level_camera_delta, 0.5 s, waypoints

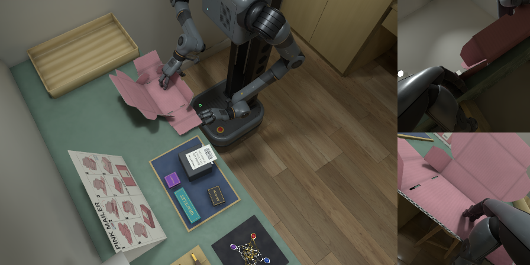R -142 1265 925, -1 100 -1, -81 -1 -58, 96, tips 16 -19 118, 29 105 124, 6 107 125, -13 40 66. L 0 1332 724, -81 49 -32, 45 87 17, 53, tips 17 -12 124, 27 -81 124, 6 -81 124, -13 -41 67. Base. Camera 2063, -1 90 45, 100 1 0

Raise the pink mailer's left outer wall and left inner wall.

R502512504502500496496t498503501i500501500m500484502r500499500 L501459486503541491501t500500500i500500500m500499501r500501500 B500500500
